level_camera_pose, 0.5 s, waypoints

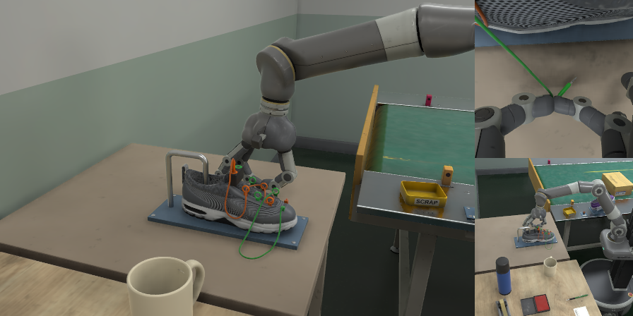R 58 424 883, -12 99 2, -90 -11 42, 0, tips 0 -11 159, 30 95 176, 0 7 162, -30 95 176. Camera 452, 0 37 93, 100 -1 0
R514606471488599502410489542000t500500500i500500500m500500500r500500500

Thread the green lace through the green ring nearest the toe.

R520609471491599504410490541000t500507496m500488493
